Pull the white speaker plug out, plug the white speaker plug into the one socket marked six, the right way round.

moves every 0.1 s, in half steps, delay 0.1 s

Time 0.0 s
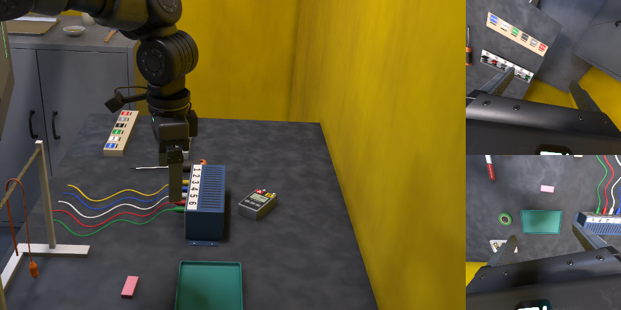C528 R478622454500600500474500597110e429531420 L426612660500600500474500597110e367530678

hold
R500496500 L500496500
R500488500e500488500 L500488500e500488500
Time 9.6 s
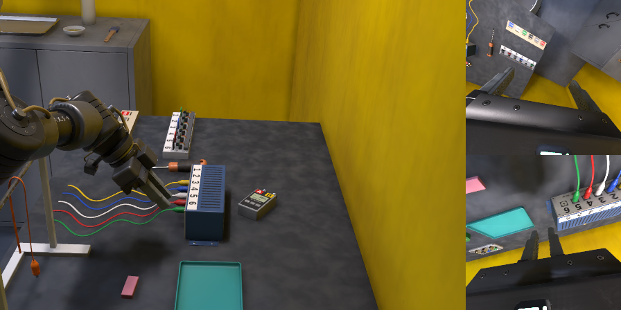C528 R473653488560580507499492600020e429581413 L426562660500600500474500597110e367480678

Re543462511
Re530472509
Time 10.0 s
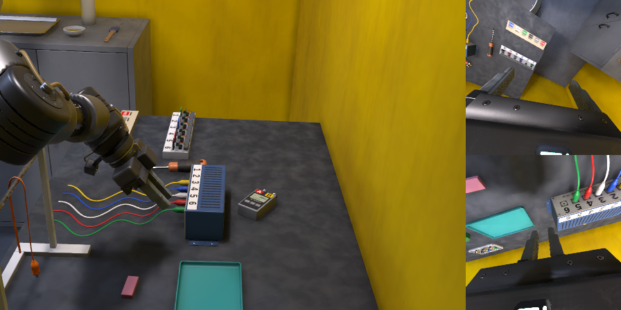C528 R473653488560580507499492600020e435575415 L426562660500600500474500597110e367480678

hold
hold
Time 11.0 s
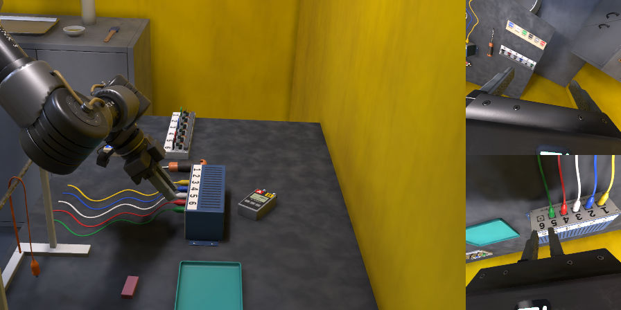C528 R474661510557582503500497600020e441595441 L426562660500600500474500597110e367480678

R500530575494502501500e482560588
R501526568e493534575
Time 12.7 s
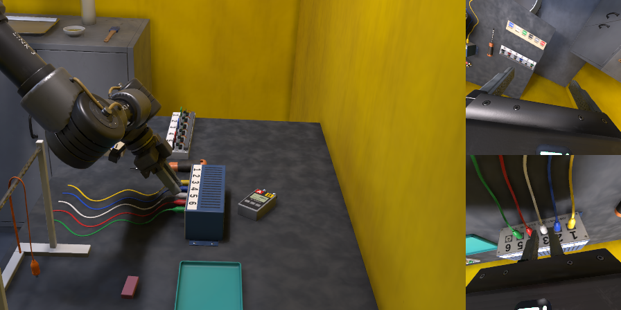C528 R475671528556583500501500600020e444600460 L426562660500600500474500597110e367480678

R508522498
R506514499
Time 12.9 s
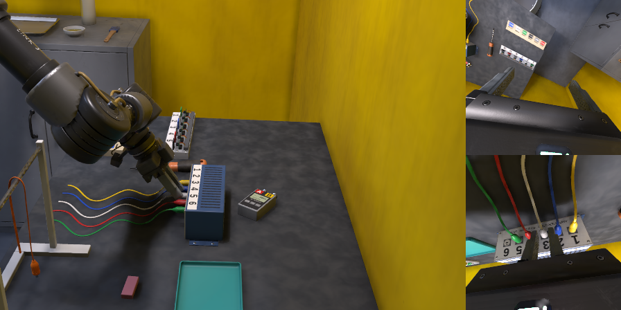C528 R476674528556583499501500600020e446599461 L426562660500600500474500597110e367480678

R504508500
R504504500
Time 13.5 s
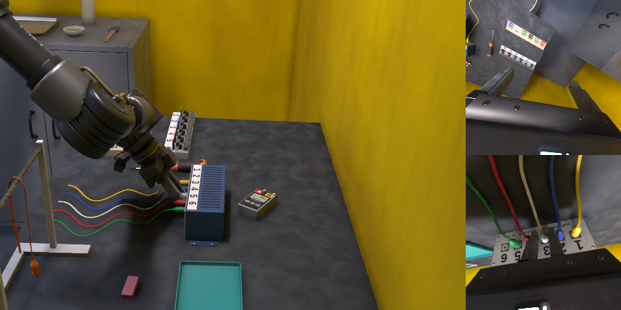C528 R477676528556583500501500600020e447598461 L426562660500600500474500597110e367480678

R500500500
hold
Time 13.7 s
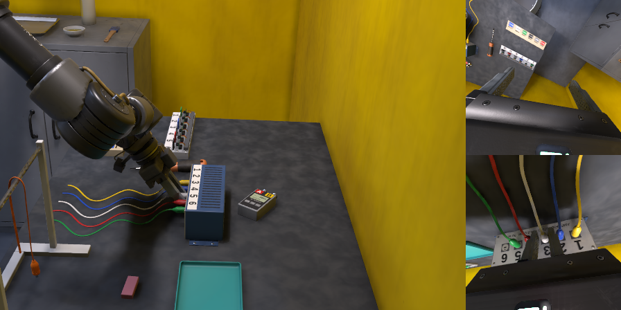C528 R477676528556583500501500600013e447598461 L426562660500600500474500597110e367480678

hold
hold
hold
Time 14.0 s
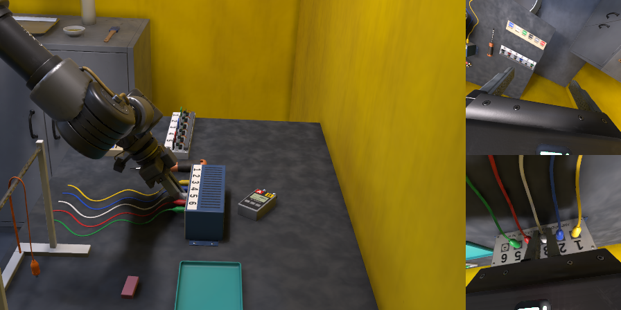C528 R477676528556583500501500600013e447598461 L426562660500600500474500597110e367480678

R496500500
R493498499
R488498500
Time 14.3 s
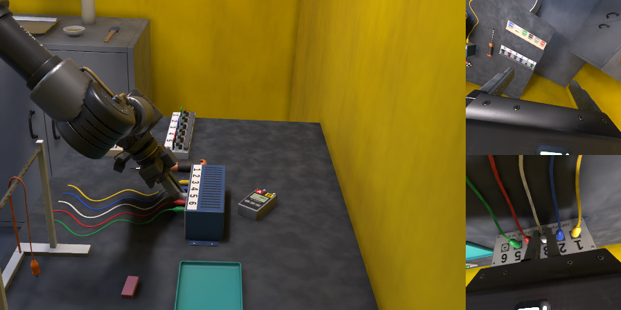C528 R477676528556583500501500600013e447598461 L426562660500600500474500597110e367480678

R481500499
R477498499
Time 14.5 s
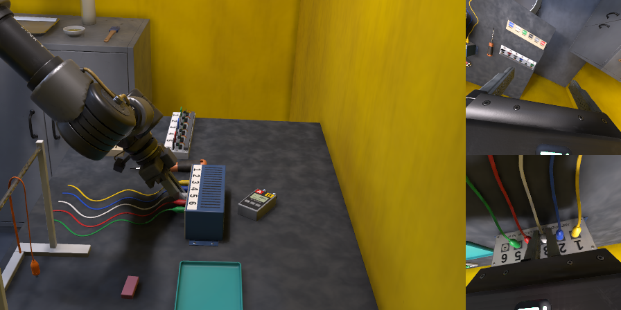C528 R477676528556583500501500600013e447598461 L427562660500600500474500597110e367480678

R475496500
R482488501e490508499
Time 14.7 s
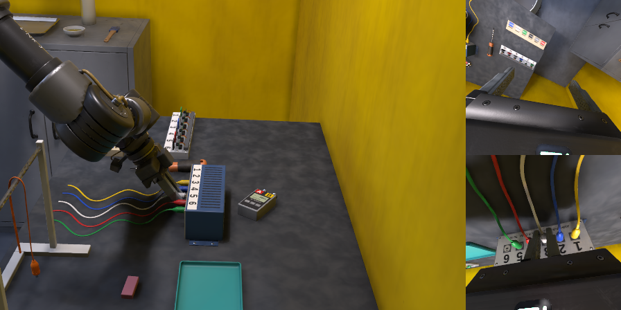C528 R474676528556583500501500600013e445599461 L426562660500600500474500597110e367480678

R492478498e488510495
R496472489
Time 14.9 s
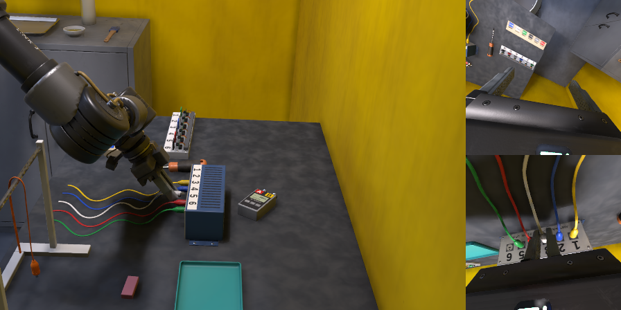C528 R473673528556583500500500600013e444600460 L426562660500600500474500597110e367480678

R497470474
R496478447
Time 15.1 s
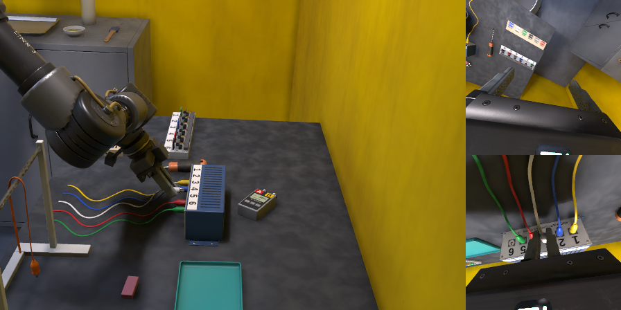C528 R472670525556583500500500600013e441602457 L426562660500600500474500597110e367480678

R499492423
R499500416
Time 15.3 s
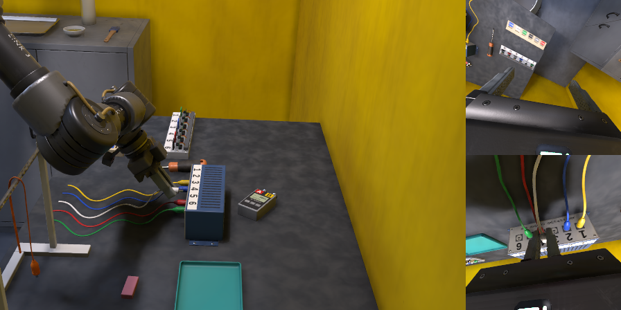C528 R472669518556583500501500600013e441599450 L426562660500600500474500597110e367480678

R501504424e524438436
R501518444
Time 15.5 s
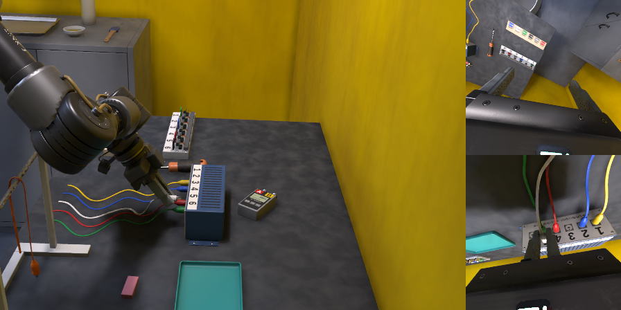C528 R472670509556583500501500600013e443593443 L426562660500600500474500597110e367480678

R504528470
R502530487
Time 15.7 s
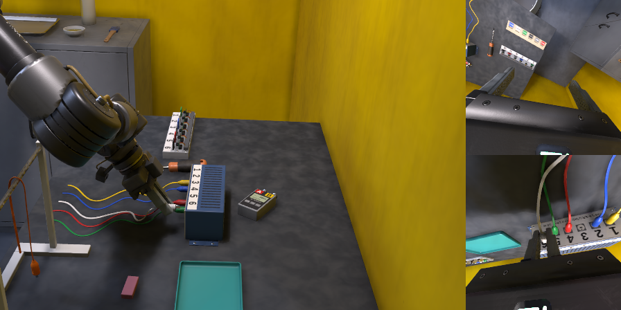C528 R472673506556583500501500600013e446589441 L426562660500600500474500597110e367480678

R501524497
R503516501
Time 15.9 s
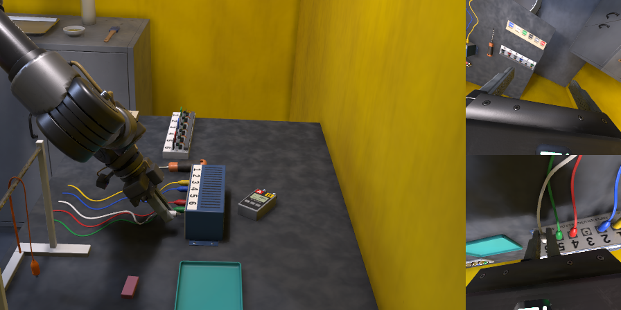C528 R473675505556583500501500600013e447588441 L426562660500600500474500597110e367480678

R507506501
R506500499
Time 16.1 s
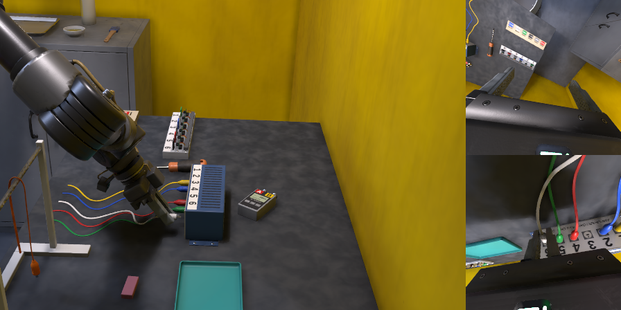C528 R473676505556583500500500600013e447588442 L426562660500600500474500597110e367480678

hold
hold
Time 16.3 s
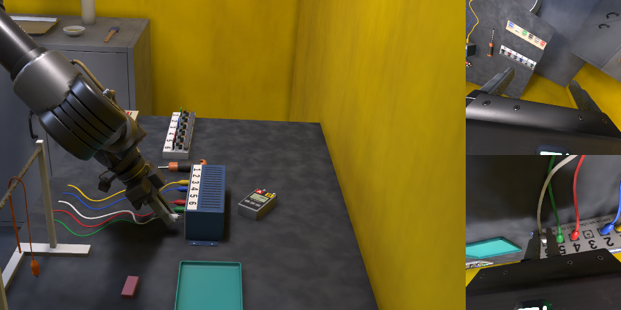C528 R474676505556583500500500600013e447588442 L426562660500600500474500597110e367480678

hold
R503500501
R506500499
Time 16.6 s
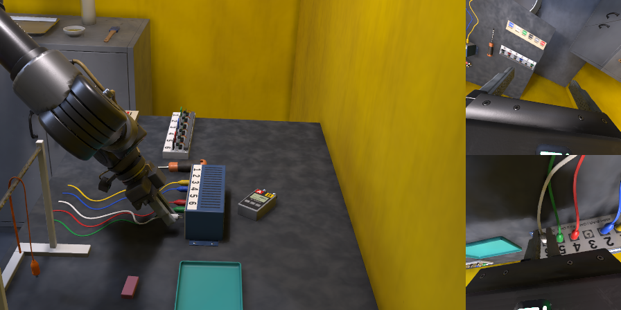C528 R474676505556583500501500600013e447588442 L426562660500600500474500597110e367480678

R507500501
R507500501
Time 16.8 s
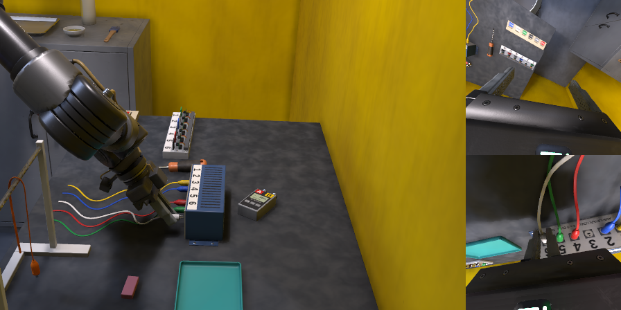C528 R475676505556583500501500600013e447588442 L426562660500600500474500597110e367480678

R507500501
R509500500
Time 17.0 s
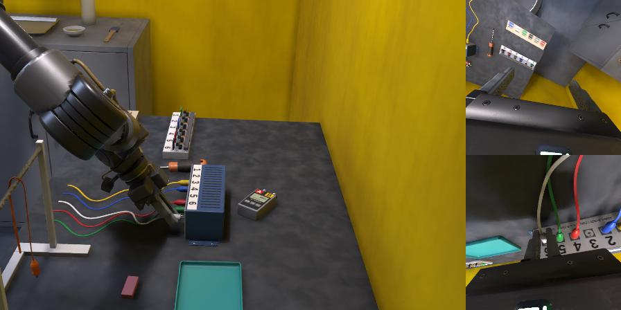C528 R475676505556583500501500600013e447588442 L426562660500600500474500597110e367480678

R513500499
R516500500
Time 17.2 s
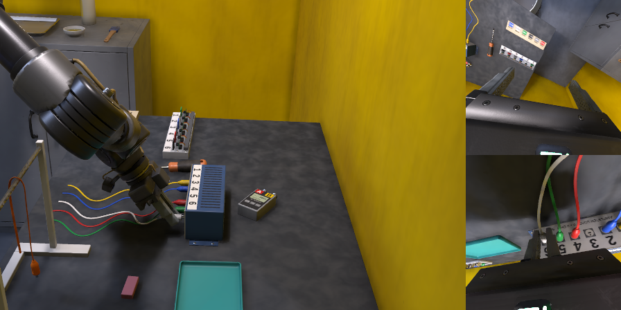C528 R476676505556583500500500600013e447588442 L426562660500600500474500597110e367480678

R518500499
R518500499
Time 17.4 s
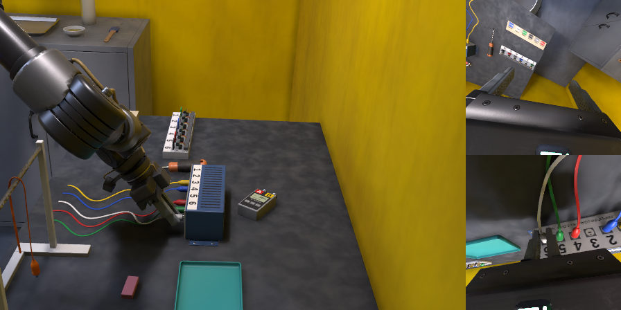C528 R476676505555583500500500600013e447588442 L425562660500600500474500597110e367480678

R518500499
R518500499
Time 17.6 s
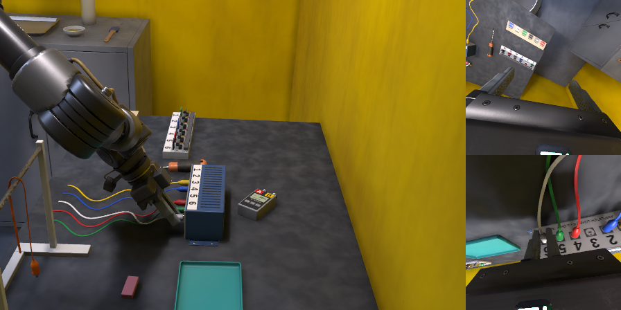C528 R476676505555583500500500600013e447588442 L425562660500600500474500597110e367480678

R518500499
hold
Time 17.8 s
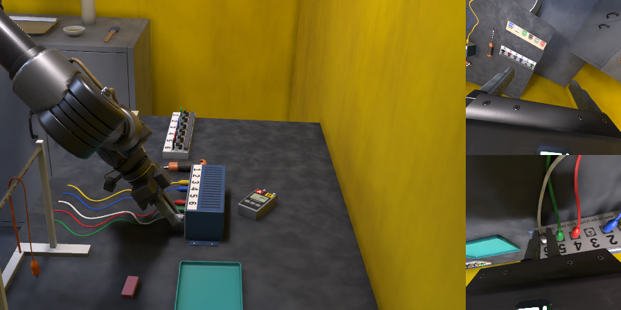C528 R477676505555583500500500600013e448588442 L425562660500600500474500597110e367480678

hold
hold
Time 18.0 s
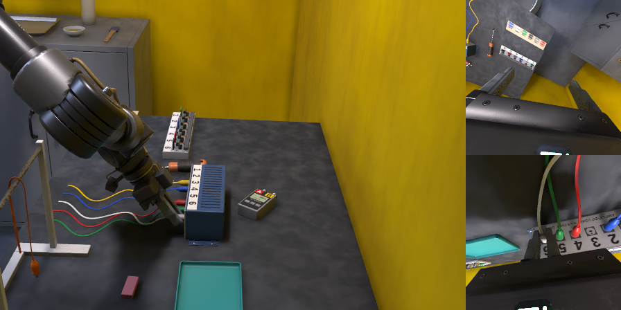C528 R477676505555583500500500600013e448588442 L426562660500600500474500597110e367480678

hold
R507500501
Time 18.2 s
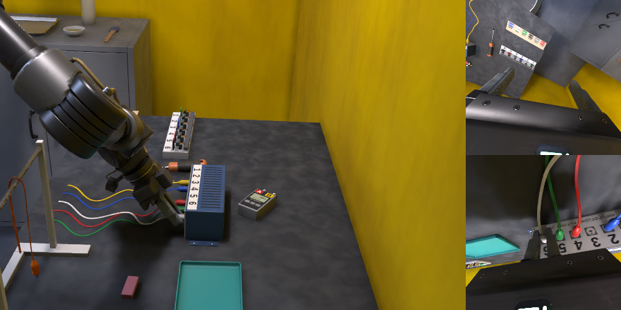C528 R477676505556583500500500600013e448588442 L425562660500600500474500597110e367480678

R504500500
R500500500
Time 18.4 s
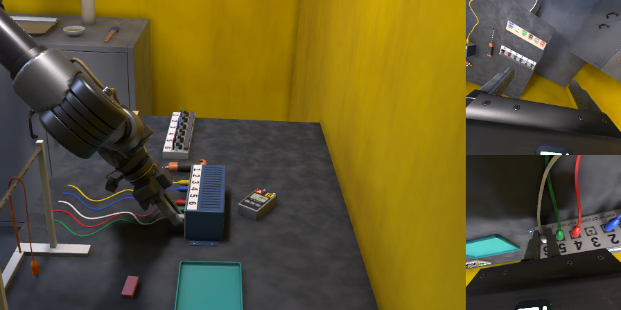C528 R477676505556583500500500600013e448588442 L426562660500600500474500597110e367480678

R497498499
hold
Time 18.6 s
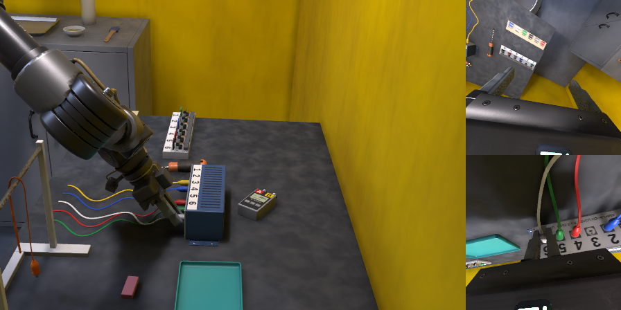C528 R477676505556583500501500600013e448588442 L426562660500600500474500597110e367480678

hold
hold
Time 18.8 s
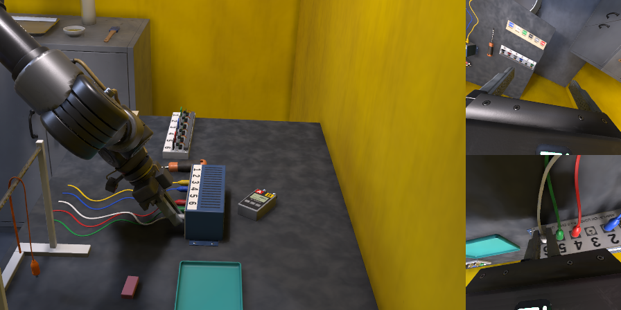C528 R477676505556583500500500600013e448588442 L426562660500600500474500597110e367480678

hold
R500498500500500500510
R500498500500500500509
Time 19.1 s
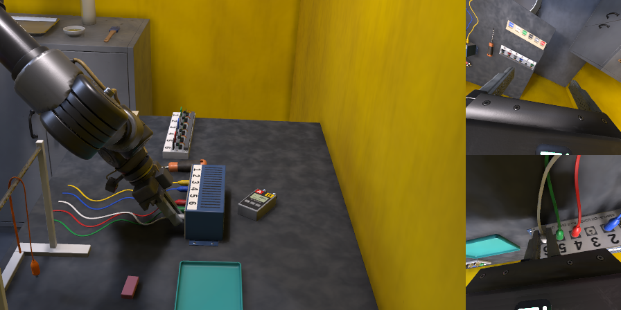C528 R477676505556583500500500600013e448588442 L426562660500600500474500597110e367480678

hold
hold
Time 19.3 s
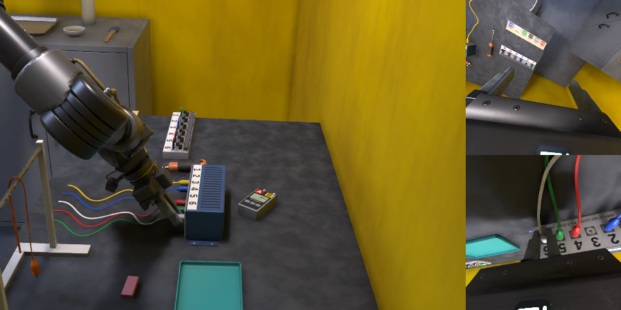C528 R477676505556583500500500600020e448588442 L426562660500600500474500597110e367480678

hold
R493492499
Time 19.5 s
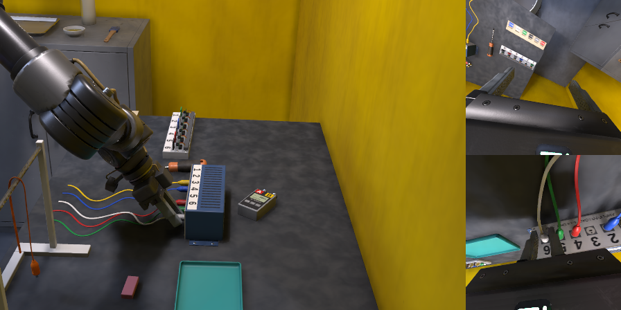C528 R477676505556583500501500600022e448588442 L426562660500600500474500597110e367480678

R487482501e499500494
R481472499e495502491
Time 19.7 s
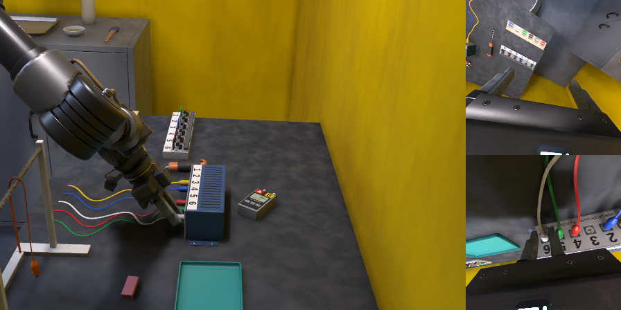C528 R476674505556583500500500600022e447588441 L426562660500600500474500597110e367480678

R481466495500500500511e487504484
R485460476e483498468
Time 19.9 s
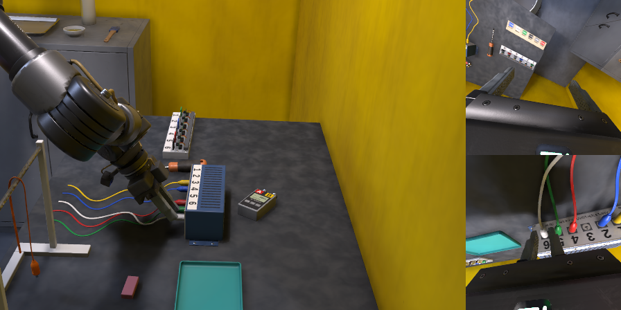C528 R474671505556583500500500600027e446588440 L426562660500600500474500597110e367480678

R490454457500500500518
R494448444
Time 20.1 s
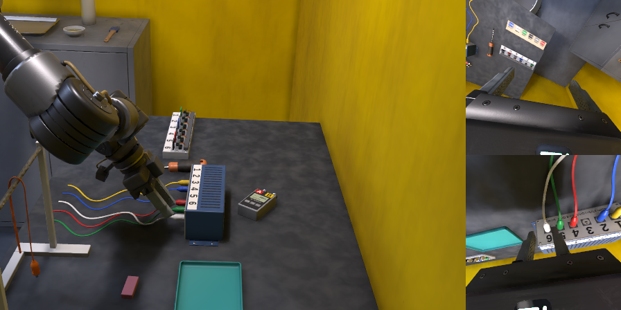C528 R473666501556583500500500600045e444587435 L426562660500600500474500597110e367480678

R494446439500500500505
R496458452
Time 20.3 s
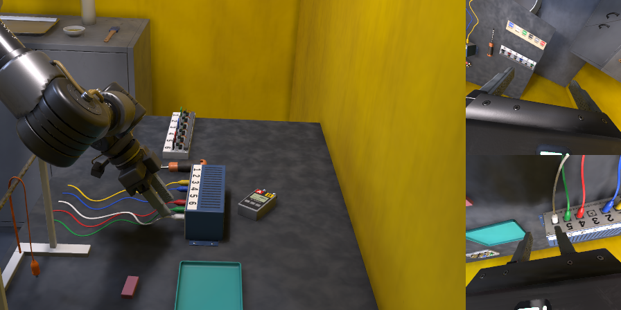C528 R472660494556583500500499600050e441584428 L426562660500600500474500597110e367480678

R499474469
R499490487
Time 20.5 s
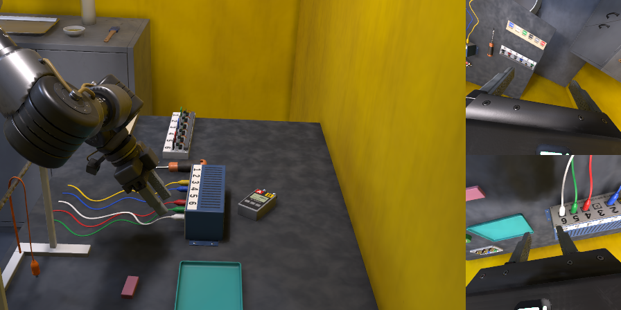C528 R472657491556583500500499600050e440582425 L426562660500600500474500597110e367480678

R501498497
hold
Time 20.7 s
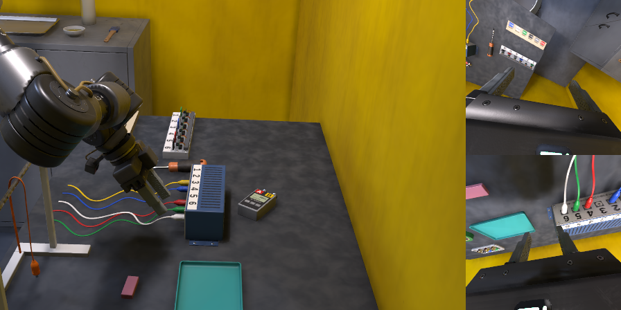C528 R471656490556583500500500600050e440582425 L426562660500600500474500597110e367480678

hold
hold
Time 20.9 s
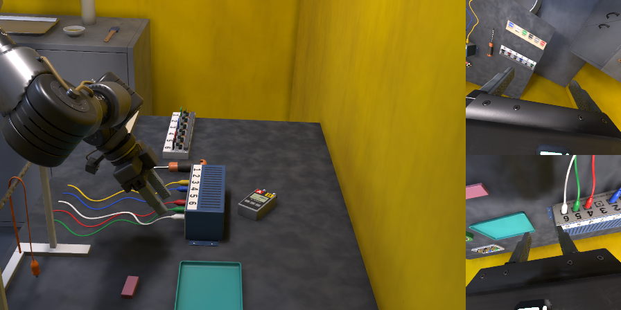C528 R472657490556583500500500600050e440582425 L426562660500600500474500597110e367480678

hold
hold
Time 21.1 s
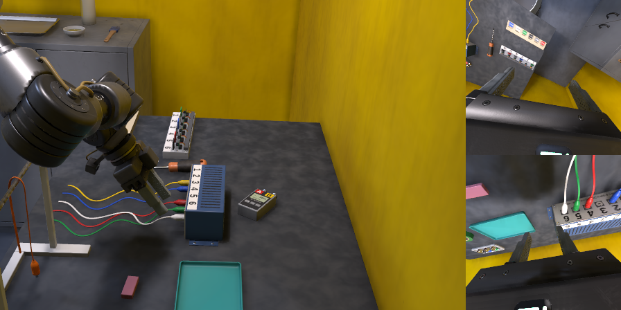C528 R472657490556583500500500600050e440582425 L426562660500600500474500597110e367480678

hold
hold
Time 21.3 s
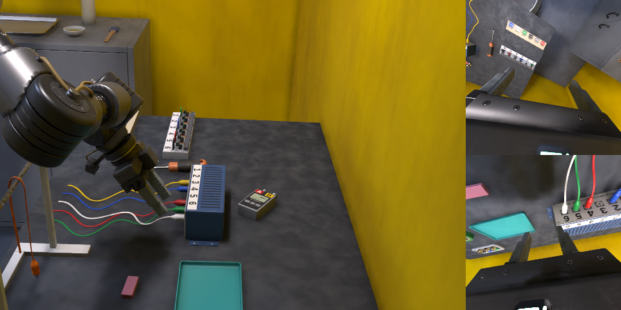C528 R472657490556583500500500600050e440582425 L426562660500600500474500597110e367480678

hold
hold
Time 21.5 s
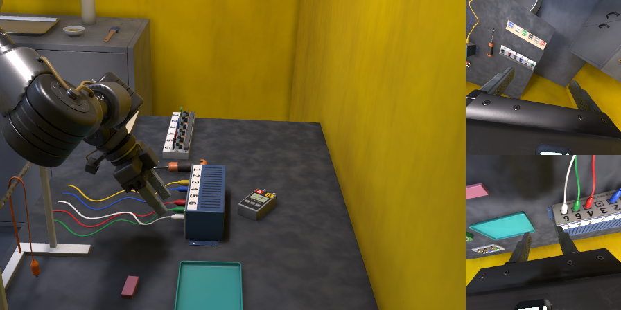C528 R472657490556583500500500600050e440582425 L426562660500600500474500597110e367480678

hold
hold
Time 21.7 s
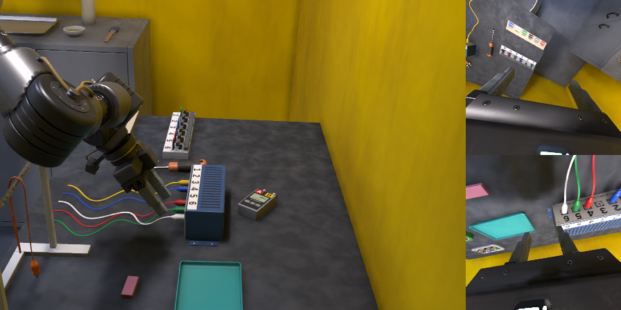C528 R472657490556583500500500600050e440582425 L426562660500600500474500597110e367480678

done
